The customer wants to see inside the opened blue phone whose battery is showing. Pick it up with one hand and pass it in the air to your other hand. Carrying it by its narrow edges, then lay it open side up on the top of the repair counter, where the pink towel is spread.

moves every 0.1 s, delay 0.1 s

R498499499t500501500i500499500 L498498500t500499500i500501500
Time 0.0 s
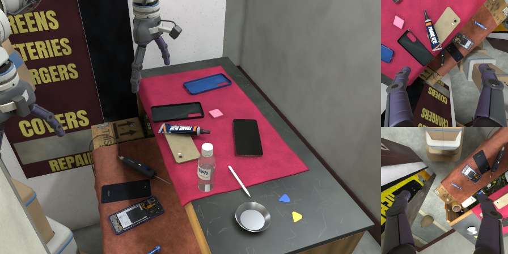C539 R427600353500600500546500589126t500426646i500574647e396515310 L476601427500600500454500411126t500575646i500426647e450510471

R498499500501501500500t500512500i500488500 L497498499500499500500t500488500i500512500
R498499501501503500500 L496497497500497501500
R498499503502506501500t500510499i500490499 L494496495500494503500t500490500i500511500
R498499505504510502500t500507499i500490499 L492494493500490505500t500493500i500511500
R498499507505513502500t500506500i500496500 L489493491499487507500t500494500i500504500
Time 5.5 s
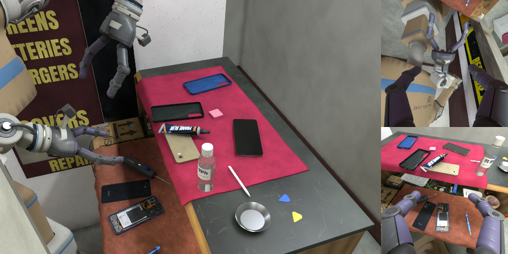C539 R451632391573553543551500414092t500446646i500554646e383608304 L450590398457579456571500430090t500554646i500447647e452525481

R498525499e500522500 L498525499e498516498
R499524500e500521500 L498525499e499517498
R499522500e500522501 L498522500e499518499
R498521500e500522501 L498521500e499518499
R498521500e500522500 L498521499e499518498
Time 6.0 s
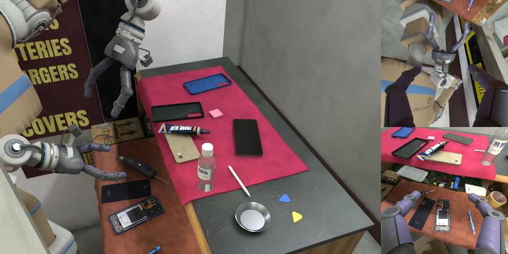C539 R451645391573553543551500414092t500446646i500554646e383620303 L450603398457579456571500430090t500554646i500447647e451534480

R498521499e500522500 L498521499e499518498
R498519499e500522501 L498518500e499518499
R498520500e500522501 L498519500e499519499
R498521500e501521501 L498521499e500519499
R499520500e501521500 L498520499e500519498
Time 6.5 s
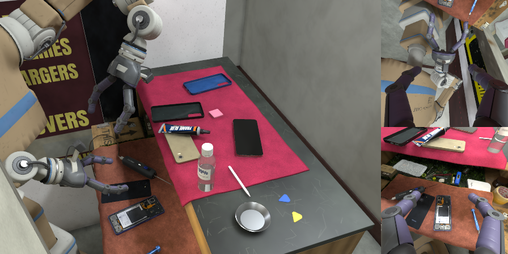C539 R450657391573553543551500414092t500446646i500554646e383632303 L450615398457579456571500430090t500554646i500447647e450544480

R499519499e500522501 L499520500e499518499
R498520500e500522501 L499520500e499519499
R498521500e500522500 L498520499e500519499
R499520500e501521500 L498520499e500519498
R499519499e501521500 L498519499e499518499
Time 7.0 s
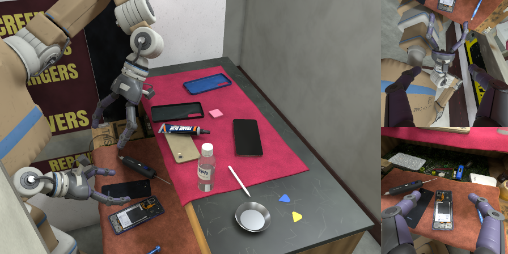C539 R450668391573553543551500414092t500446646i500554646e383644303 L450627398457579456571500430090t500554646i500447647e450554479

R498520499e500522500 L498519500e499519499
R499519499e500522500 L499520500e500519499
R499518500e501521501 L499519499e500518499
R499519500e501521501 L499519499e500519499
R498519500e501521500 L498518500e499518499
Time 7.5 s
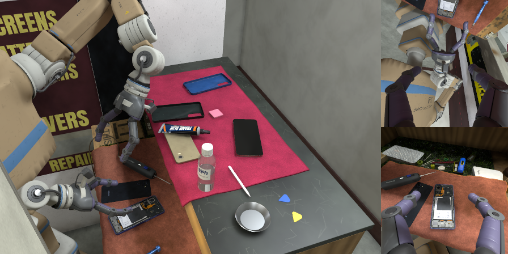C539 R450679391573553543551500414092t500446646i500554646e384655303 L450638397457579456571500430090t500554646i500447647e450564479

R498517500e501521500 L498516500e498517499
R499512499e501521501 L498512499e497515499
R499507499e501514501 L498508499e498509499
Re500505501 Le499503499
hold
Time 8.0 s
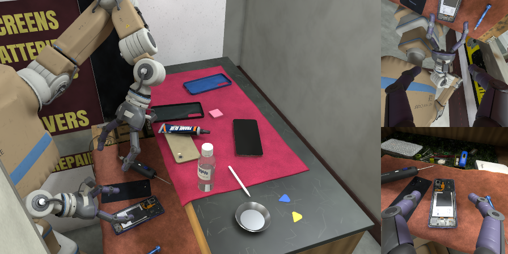C539 R450687391573553543551500414092t500446646i500554646e384666303 L450645397457579456572500430090t500554646i500447647e448572478

hold
hold
hold
R501504501t500503500i500497500
R503510503t500506500i500494501
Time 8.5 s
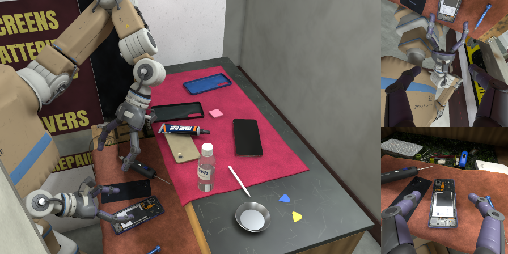C539 R450687391573553543551500414092t500446646i500554646e384665303 L450645397457579456572500430090t500554646i500447647e448572478

R506517504500501499500t500503500i500497500
R508523505t500504500i500494500
R509526506t500497500i500500499
R508526505t500499500i500501500
R504521503e501501507
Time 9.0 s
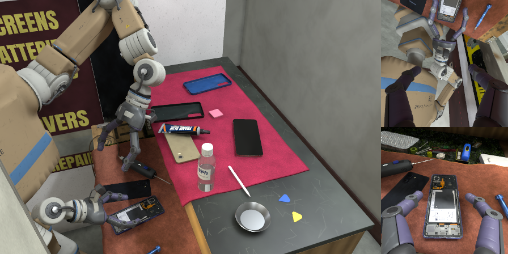C539 R455698394573553542550500413083t500449646i500548646e385666306 L450645398457579456571500430090t500554646i500447647e448572478

R502515502
R500510500i500501500
R499507500t500506500i500494500
R498504500t500512500i500488500
R498503499
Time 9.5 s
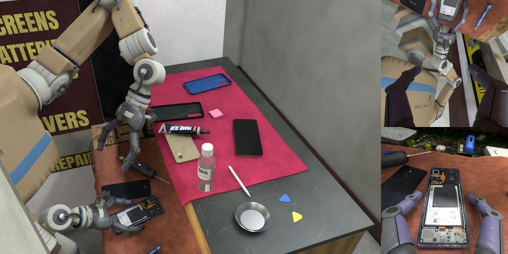C539 R456705395574553543550500414082t500450646i500549647e385666309 L450645397457579456571500430090t500554646i500447647e448572478

R499503499500500500500t500505500i500495500
Rt500502500i500494500
Rt500507499i500487499
Rt500511499i500481498
Rt500512499i500481498
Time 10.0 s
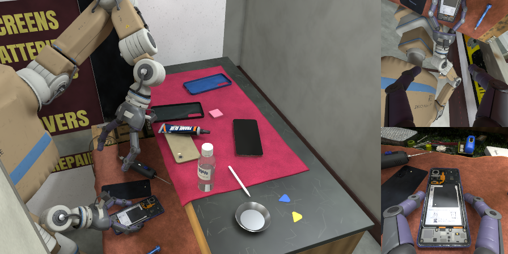C539 R456705395574552543550500414073t500455646i500544646e384667309 L450645397457579456571500430090t500554646i500447647e448572478

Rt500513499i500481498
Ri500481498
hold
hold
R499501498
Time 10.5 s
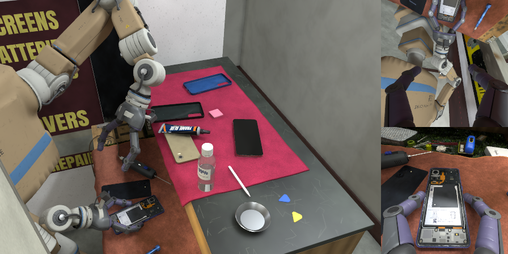C539 R456705395574552543550500414071t500455646i500543646e384667309 L450645397457579456571500430090t500554646i500447647e448572478

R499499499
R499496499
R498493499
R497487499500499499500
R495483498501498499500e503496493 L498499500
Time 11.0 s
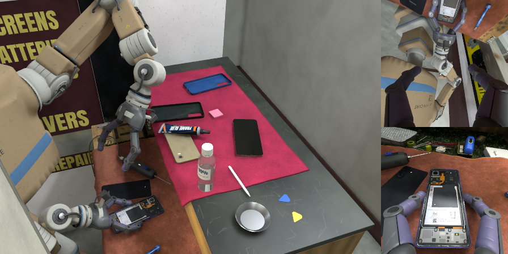C539 R456704395573553543550500414070t500455646i500542646e384667309 L450645397457579456571500430090t500554646i500447647e448572478

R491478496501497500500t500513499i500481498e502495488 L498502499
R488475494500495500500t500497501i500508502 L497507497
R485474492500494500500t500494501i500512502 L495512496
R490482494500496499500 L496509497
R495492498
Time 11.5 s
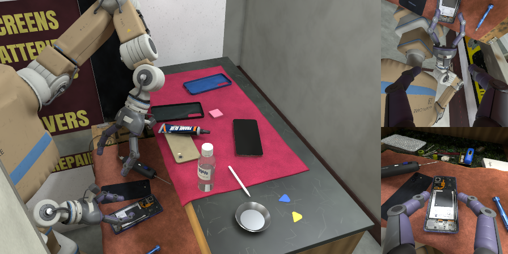C539 R451692392570552549557500418055t500463646i500534647e384665302 L449649396457579456571500430090t500554646i500447647e450573477

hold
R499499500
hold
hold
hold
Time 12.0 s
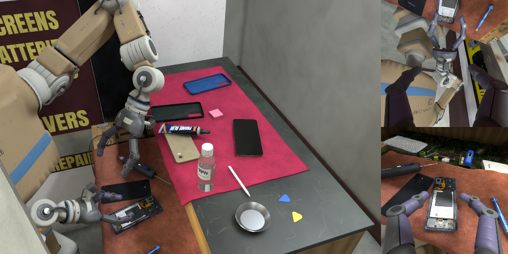C539 R451691392570551549557500418059t500462646i500537647e384665301 L449649396457579456571500430090t500554646i500447647e450573477

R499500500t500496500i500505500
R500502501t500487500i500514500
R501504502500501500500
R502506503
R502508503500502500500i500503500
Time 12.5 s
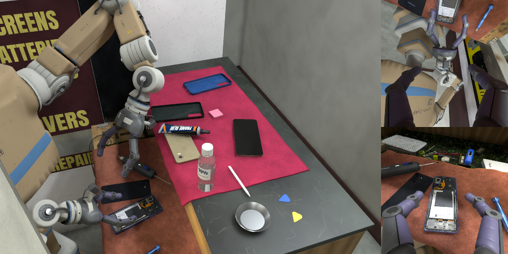C539 R452693393571552548556500417082t500450646i500549647e384665301 L449649396457579456571500430090t500554646i500447647e450573477

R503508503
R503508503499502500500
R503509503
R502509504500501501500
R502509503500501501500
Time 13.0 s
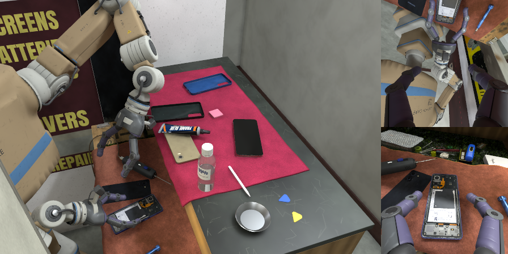C539 R454698395572552546554500416085t500449646i500551647e384666305 L449649396457579456571500430090t500554646i500447647e450573477

R501508502e502499505
R500508501500501500500e502499504
R500508500
R499508500
R499506500
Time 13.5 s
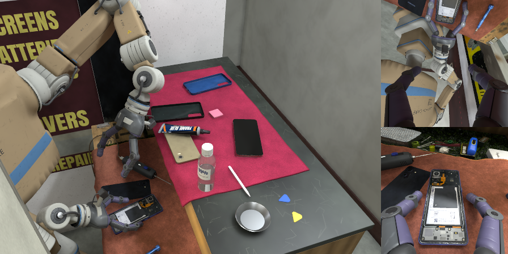C539 R455704396572553545553500415085t500449646i500551647e384666308 L449649396457579456571500430090t500554646i500447647e450573477

R498503500
hold
hold
R499500499t500507500i500494500
Rt500512500i500488500
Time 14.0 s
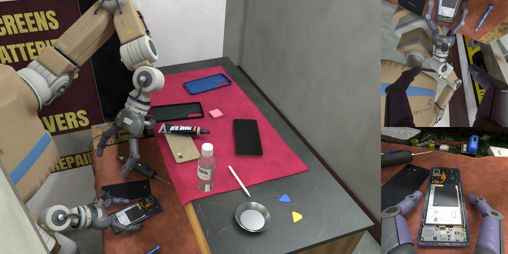C539 R455705396572553545553500415085t500449646i500551647e384667308 L449649396457579456571500430090t500554646i500447647e450573477

hold
R499500499t500499500i500498500
Rt500502500i500494500
Rt500504500i500490500
Rt500507499i500488499
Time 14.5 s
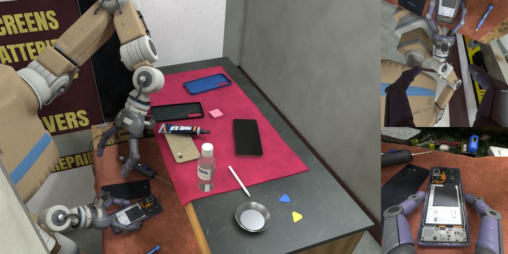C539 R455705396572553545553500415073t500456646i500545647e384667308 L449649396457579456571500430090t500554646i500447647e450573477

hold
Rt500507499
R498502499t500508500i500488499
R498504499
R497506498
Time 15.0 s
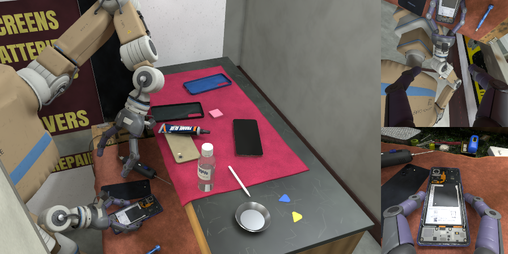C539 R455705396572553545553500415071t500456646i500544647e384667308 L449649396457579456571500430090t500554646i500447647e450573477

R497507498
hold
hold
R498506498
R498504499
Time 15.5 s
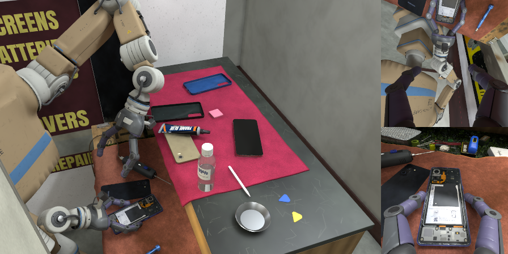C539 R455705396572552546553500415071t500457646i500545646e383667308 L449649396457579456571500430090t500554646i500447647e450573477

R498501499
R498498500
R499495500
R499492500
R499490500e504496499
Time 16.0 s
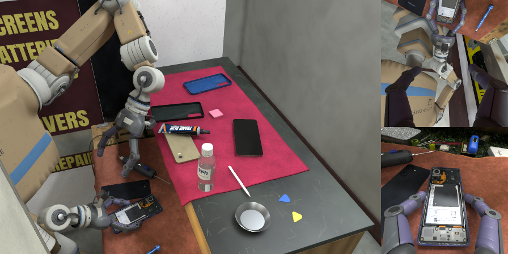C539 R455704396572553545553500415071t500457646i500544647e383667308 L449649396457579456571500430090t500554646i500447647e450573477

R499491500
R498493499
R498494499
hold
hold
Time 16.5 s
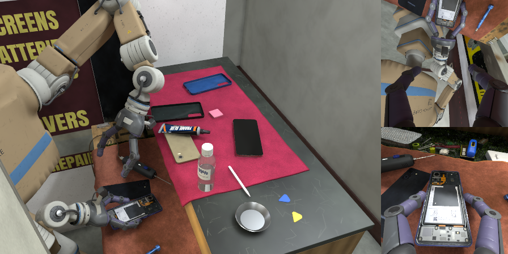C539 R455701396572553545553500415071t500457646i500544647e384666308 L449649396457579456571500430090t500554646i500447647e450573477

hold
R498497499
R496494499500499500500 L498499499
R494491497500498500500 L498500499
R492488496500497499500 L497503499
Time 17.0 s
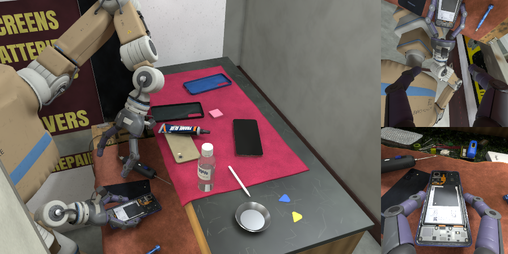C539 R454700396571553546554500416071t500457646i500544647e384666307 L449650396457579456571500430090t500554646i500447647e450573477

R489485495500496499500 L496508499
R488483494500495500500 L494513498
R487481493500495500500e499497485 L492519497
R485481492500494500500e499496485 L492524496
R484481492500494500500e498497486 L492526497
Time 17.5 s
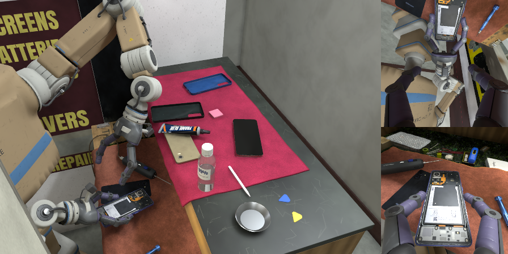C539 R448692393568553551560499420071t500457646i500544647e383666301 L446657395457579456571500430090t500554646i500447647e453575475

R484482492501494500500 L493525497
R484483493500494500500e495501491 L494523498
R485485493500494500500e493504495 L496521498
R487487494500494500500e496502496 L497519499
R489489494500495500500 L498518499
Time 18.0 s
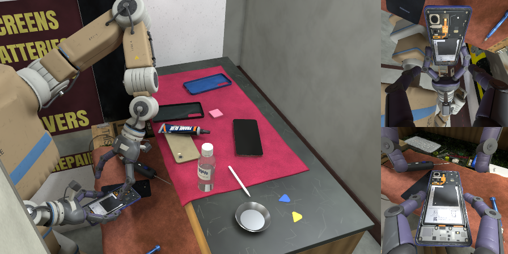C539 R440684389562553559569500428071t500457646i500544647e381666295 L444671394456579456571501430090t500554646i500447647e459580471

R492492496 L499515499
R494494498500499500500 L499513500
R497496499500499500500 L499510500
L498508499
L498505499
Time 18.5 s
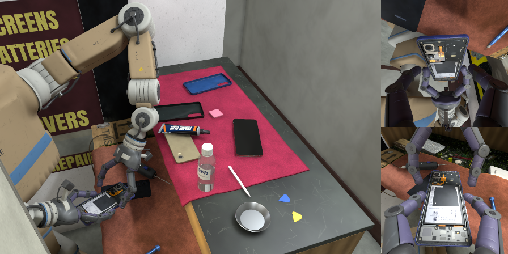C539 R437681388559553561572500431071t500457646i500544647e381665293 L444678394457579456571500430090t500554646i500447647e462585468

L499502500
L499500500
hold
hold
L498500499
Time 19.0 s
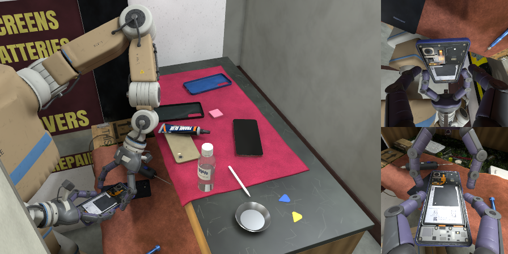C539 R438681388559553561572500431071t500457646i500544647e381665293 L444680394457579456571500430090t500554646i500447647e463586467

L497501498
L496503497
L496504496
L496503497
L497502498
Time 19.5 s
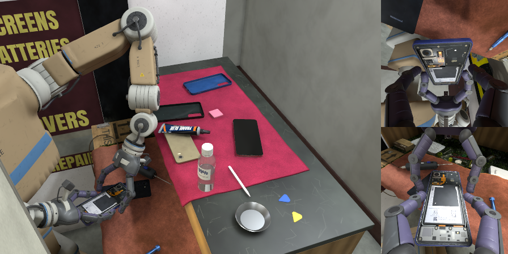C539 R438681388559553561572500431071t500457646i500544647e381665293 L443682393457579456571500430090t500554646i500447647e464587465

hold
hold
Lt500496500i500504500
Lt500492500i500507500
Lt500497500i500503500
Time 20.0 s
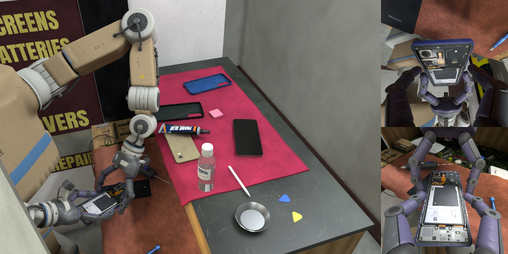C539 R438681388559553561572500431071t500457646i500544647e381665293 L443683392457579456571500430086t500552646i500449647e464587465

Lt500494500i500508500
Lt500499500i500504500
Lt500493500i500505500
Lt500502500i500502500
Lt500496500i500512499
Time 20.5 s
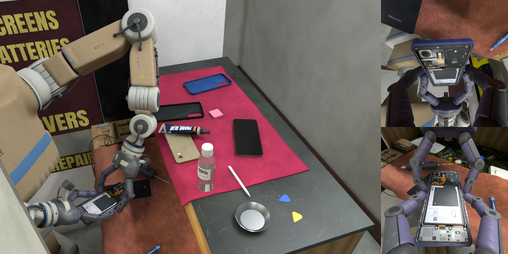C539 R438681388559553561572500431071t500456646i500544647e381665293 L443683392457579456571500430075t500546646i500455647e464587465

Lt500489499i500523497
Lt500482498i500528495
Li500525496
Lt500479497i500529494
hold
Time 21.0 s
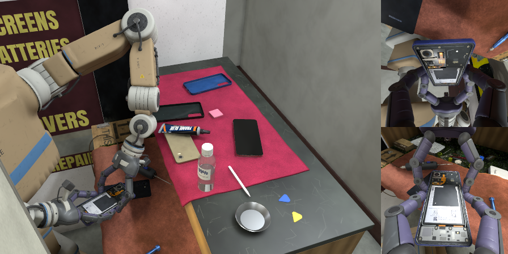C539 R438681387559553561572500430071t500457646i500544647e381665293 L443683392457579456571500430070t500545646i500458646e464587465

Lt500480498
Lt500481498i500528495
hold
Lt500482498i500527495
hold
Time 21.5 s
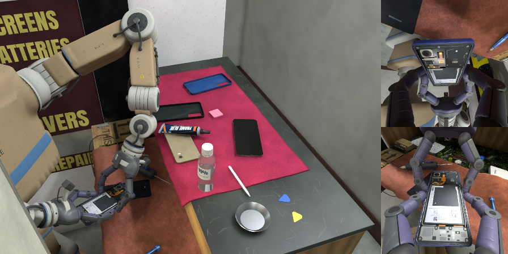C539 R438681387559553561572500430071t500457646i500544647e381665293 L443683392457579456571500430070t500544646i500458646e464587465

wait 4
Rt500504500i500494500
Rt500499500i500500501
Rt500498500i500502500
Rt500496500i500504500
Rt500489500i500510500
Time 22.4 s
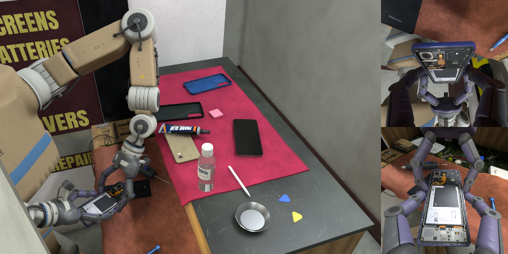C539 R438681388559553561572500431074t500455646i500546647e381665293 L443683392457579456571500430070t500544646i500458646e464587465

Rt500489500i500510500
hold
hold
hold
hold
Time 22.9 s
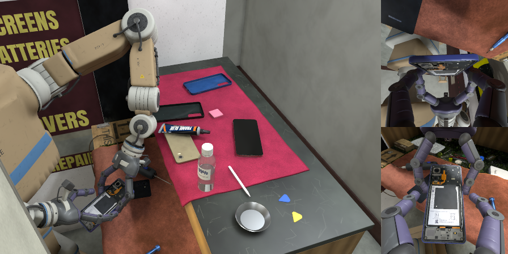C539 R438681388559553561572500431096t500444646i500556647e381665293 L443683392457579456571500430070t500544646i500458646e464587465

hold
hold
R498499499
hold
R496499497
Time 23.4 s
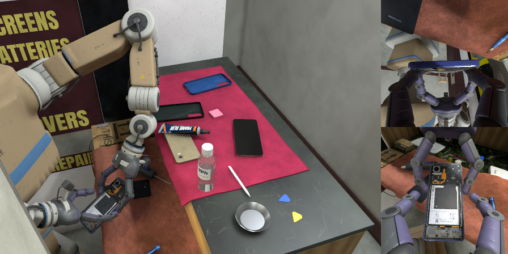C539 R437681387559553561572500431096t500444646i500556647e381665293 L443683392457579456571500430070t500544646i500458646e464587465

R493500494501500499500
R489503490503500497500 L499498499
R485507486505500495500 L499496499
R483511484507500493500 L499493500500499500500
R484514485509500491500 L499489500
